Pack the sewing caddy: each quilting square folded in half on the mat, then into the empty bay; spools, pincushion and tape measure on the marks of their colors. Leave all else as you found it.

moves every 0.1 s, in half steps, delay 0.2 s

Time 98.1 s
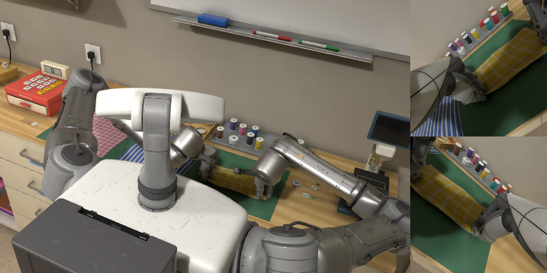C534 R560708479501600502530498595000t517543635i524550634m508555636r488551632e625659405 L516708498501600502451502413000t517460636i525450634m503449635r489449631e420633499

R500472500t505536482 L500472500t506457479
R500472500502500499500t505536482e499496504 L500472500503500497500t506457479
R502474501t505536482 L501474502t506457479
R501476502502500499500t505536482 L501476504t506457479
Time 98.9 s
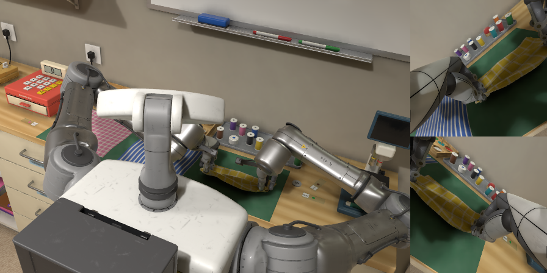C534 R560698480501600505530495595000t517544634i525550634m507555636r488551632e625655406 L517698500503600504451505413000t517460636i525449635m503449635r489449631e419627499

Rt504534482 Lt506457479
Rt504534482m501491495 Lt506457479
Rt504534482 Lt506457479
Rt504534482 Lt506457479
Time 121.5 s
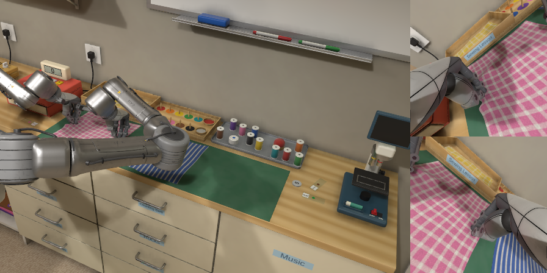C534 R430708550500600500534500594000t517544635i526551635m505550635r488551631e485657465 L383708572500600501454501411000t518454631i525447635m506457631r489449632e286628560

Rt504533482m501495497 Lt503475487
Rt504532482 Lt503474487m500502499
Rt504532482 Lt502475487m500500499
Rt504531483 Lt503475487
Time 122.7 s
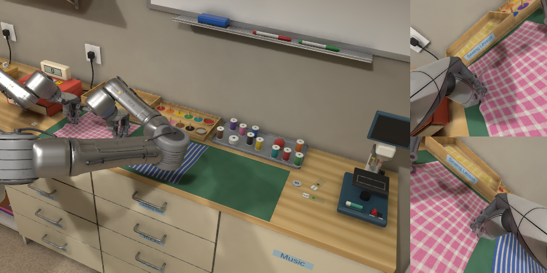C534 R430708550501600501534499594000t519551633i527555636m505542630r488551631e485657465 L383708572500600501454501411000t518452632i526447635m505458630r489448632e286628560

Rt503529484 Lt502475487
Rt503529483 Lt502475487
Rt503529483 Lt502475487
Rt503529483 Lt502475487
Rt503529484 Lt502475487
Rt503529484 Lt502475487
Rt503529484 Lt502475487
Rt503529484 Lt502475487
Rt503529484 Lt502475487
Rt503529484 Lt502475487
Rt503529484 Lt502475487
Rt503529484 Lt502475487
Rt503529484 Lt502475487
Rt503529484 Lt502475487
Rt503529484 Lt502475487
Rt503529484 Lt502475487
Rt503529484 Lt502475487
Rt503529484 Lt502475487
Rt503529484 Lt502475487
Rt503529484 Lt502475487
Rt503529484 Lt502475487
Rt503529484 Lt502475487
Rt503529484 Lt502475487
Rt503529484 Lt502475487
Rt503529484 Lt502475487
Rt503529484 Lt502475487
Rt503529484 Lt502475487
Rt503529484 Lt502475487
Rt503529484 Lt502475487
Rt503529484 Lt502475487
Rt503529484 Lt502475487
Rt503529484 Lt502475487
Rt503529484 Lt502475487
Rt503529484 Lt502475487
Rt503529484 Lt502475487
Rt503529484 Lt502475487
Rt503529484 Lt502475487
Rt503529484 Lt502475487
Rt503529484 Lt502475487
Rt503529484 Lt502475487
Rt503529484 Lt502475487
Rt503529484 Lt502475487
Rt503529484 Lt502475487
Rt503529484 Lt502475487
Rt503529484 Lt502475487
Rt503529484 Lt502475487
Rt503529484 Lt502475487
Rt503529484 Lt502475487
Rt503529484 Lt502475487
Rt503529484 Lt502475487
Rt503529484 Lt502475487
Rt503529484 Lt502475487
Rt503529484 Lt502475487
Rt503529484 Lt502475487
Rt503529484 Lt502475487
Rt503529484 Lt502475487
Rt503529484 Lt502475487
Rt503529484 Lt502475487
Rt503529484 Lt502475487
Rt503529484 Lt502475487
Rt503529484 Lt502475487
Rt503529484 Lt502475487
Rt503529484 Lt502475487
Rt503529484 Lt502475487
Rt503529484 Lt502475487
Rt503529484 Lt502475487
Rt503529484 Lt502475487
Rt503529484 Lt502475487
Rt503529484 Lt502475487
Rt503529484 Lt502475487
Rt503529484 Lt502475487
Rt503529484 Lt502475487
Rt503529484 Lt502475487
Rt503529484 Lt502475487
Rt503529484 Lt502475487
Rt503529484 Lt502475487
Rt503529484 Lt502475487
Rt503529484 Lt502475487
Rt503529484 Lt502475487
Rt503529484 Lt502475487
Rt503529484 Lt502475487
Rt503529484 Lt502475487
Rt503529484 Lt502475487
Rt503529484 Lt502475487
Rt503529484 Lt502475487
Rt503529484 Lt502475487
Rt503529484 Lt502475487
Rt503529484 Lt502475487
Rt503529484 Lt502475487
Rt503529484 Lt502475487
Rt503529484 Lt502475487
Rt503529484 Lt502475487
Rt503529484 Lt502475487
Rt503529484 Lt502475487
Rt503529484 Lt502475487
Rt503529484 Lt502475487
Rt503529484 Lt502475487
Rt503529484 Lt502475487
Rt503529484 Lt502475487
Rt503529484 Lt502475487
Rt503529484 Lt502475487
Rt503529484 Lt502475487
Rt503529484 Lt502475487
Rt503529484 Lt502475487
Rt503529484 Lt502475487
Rt503529484 Lt502475487
Rt503529484 Lt502475487
Rt503529484 Lt502475487
Rt503529484 Lt502475487
Rt503529484 Lt502475487
Rt503529484 Lt502475487
Rt503529484 Lt502475487
Rt503529484 Lt502475487
Rt503529484 Lt502475487
Rt503529484 Lt502475487
Rt503529484 Lt502475487
Rt503529484 Lt502475487
Rt503529484 Lt502475487
Rt503529484 Lt502475487
Rt503529484 Lt502475487
Rt503529484 Lt502475487
Rt503529484 Lt502475487
Rt503529484 Lt502475487
Rt503529484 Lt502475487
Rt503529484 Lt502475487
Rt503529484 Lt502475487
Rt503529484 Lt502475487
Rt503529484 Lt502475487
Rt503529484 Lt502475487
Rt503529484 Lt502475487
Rt503529484 Lt502475487
Rt503529484 Lt502475487
Rt503529484 Lt502475487
Rt503529484 Lt502475487
Rt503529484 Lt502475487
Rt503529484 Lt502475487
Rt503529484 Lt502475487
Rt503529484 Lt502475487
Rt503529484 Lt502475487
Rt503529484 Lt502475487
Rt503529484 Lt502475487
Rt503529484 Lt502475487
Rt503529484 Lt502475487
Rt503529484 Lt502475487
Rt503529484 Lt502475487
Rt503529484 Lt502475487
Rt503529484 Lt502475487
Rt503529484 Lt502475487
Rt503529484 Lt502475487
Rt503529484 Lt502475487
Rt503529484 Lt502475487
Rt503529484 Lt502475487
Rt503529484 Lt502475487
Rt503529484 Lt502475487
Rt503529484 Lt502475487
Rt503529484 Lt502475487
Rt503529484 Lt502475487
Rt503529484 Lt502475487
Rt503529484 Lt502475487
Rt503529484 Lt502475487
Rt503529484 Lt502475487
Rt503529484 Lt502475487
Rt503529484 Lt502475487
Rt503529484 Lt502475487
Rt503529484 Lt502475487
Rt503529484 Lt502475487
Rt503529484 Lt502475487
Rt503529484 Lt502475487
Rt503529484 Lt502475487
Rt503529484 Lt502475487
Rt503529484 Lt502475487
Rt503529484 Lt502475487
Rt503529484 Lt502475487
Rt503529484 Lt502475487
Rt503529484 Lt502475487
Rt503529484 Lt502475487
Rt503529484 Lt502475487
Rt503529484 Lt502475487
Rt503529484 Lt502475487
Rt503529484 Lt502475487
Rt503529484 Lt502475487
Rt503529484 Lt502475487
Rt503529484 Lt502475487
Rt503529484 Lt502475487
Rt503529484 Lt502475487
Rt503529484 Lt502475487
Rt503529484 Lt502475487
Rt503529484 Lt502475487
Rt503529484 Lt502475487
Rt503529484 Lt502475487
Rt503529484 Lt502475487
Rt503529484 Lt502475487
Rt503529484 Lt502475487
Rt503529484 Lt502475487
Rt503529484 Lt502475487
Rt503529484 Lt502475487
Rt503529484 Lt502475487
Rt503529484 Lt502475487
Rt503529484 Lt502475487
Rt503529484 Lt502475487
Rt503529484 Lt502475487
R500496500t503529484 L499494498t502475487
R500488500502500499500t503529484 L500486500t502475487
R498482501t503529484 L500480500502500499500t502475487
R498480501t503529484 L500478500t502475487
R498486501t503529484 L500484500t502475487
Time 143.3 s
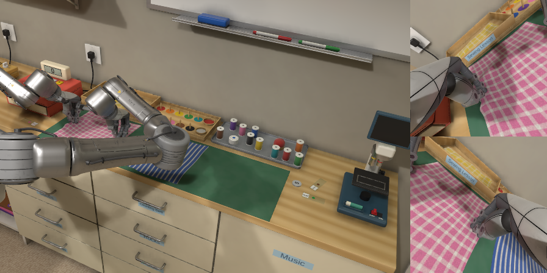C534 R430706550501600501534499594000t519551633i527555636m505542630r488551631e485656465 L383706572500600501454501411000t518452632i526447635m505458630r489448632e286627560

R500492500t500501499i497495498m501511504r500504500 L500492500t502475487
Rt500499500i498497499m501511505 Lt502475487i493520490m500498500r500498500
Rt500499499i498497498 Lt502475487i494517491m501496501r500496500
Rt501502498i499496498 Lt502475487
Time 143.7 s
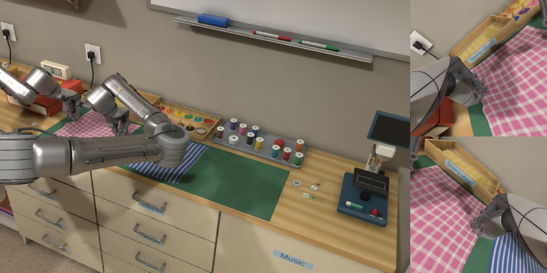C534 R430704550501600501534499594000t518549633i526557636m505547632r488554631e485655466 L383704572500600501454501411000t518452632i526447635m505458630r489448632e286626560

Rt500499500i499498499m501506503 Lt502476487m500499500
Rt500499500 Lt504482491i495517492m500499500
Rt499492501i501504501m501512504r500507502 Lt502490495i497509496m500492503r500494501
Rt495471504i503522504m501530507r500524504 Lt497518503i501484503m501468508r500476504
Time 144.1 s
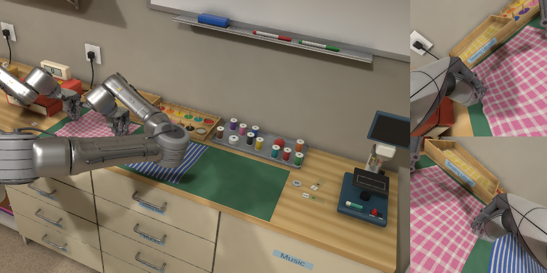C534 R430704550501600501534499594000t518549632i526558636m506548632r488555631e485655466 L383704572500600501454501411000t519451631i526445636m505455630r489445632e286626560

Rt492454503i503541502m501551506r500546502 Lt492545504i502457503m501451507r500455501
Rt492453500i499545498m500546501r500546498 Lt491552503i502453501m500450504r500454498
Rt495468497i498526498 Lt493541499i500467499
Ri496514497m499515497 Lt497520497i497482496m500482497
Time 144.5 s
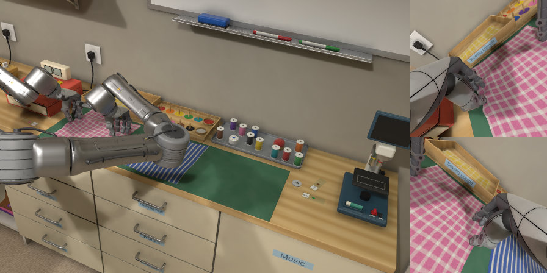C534 R430704550501600501534499594070t511508636i529595639m507594639r488597634e485655466 L383704572500600501454501411063t512487636i528408639m507409638r489404634e286626560

Ri498507498
hold
Li499499500
Rt500501500
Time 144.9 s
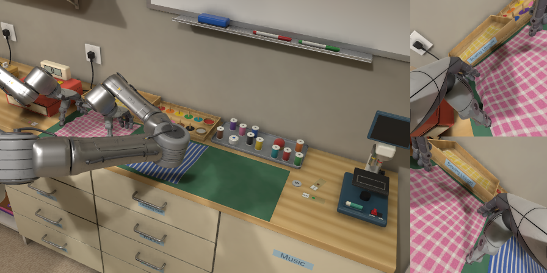C534 R430704550501600501534499594099t509492633i525607637m506609636r488609631e485655466 L383704572500600501454501411100t509507633i525390636m506391635r489391631e286626560

Lt500499501
Ri500503499 Li500501500
hold
R499500498 Lt500499500
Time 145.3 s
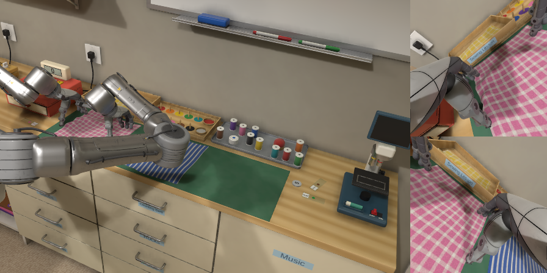C534 R430704550501600501534499594098t509493633i525607637m506609636r488609631e485655466 L383704572500600501454501411100t509507634i525391636m506391635r489391631e286626560

R499504498 L499502498
R499508498 L499508498
R498510499 L498512499
R498512499 L498514499
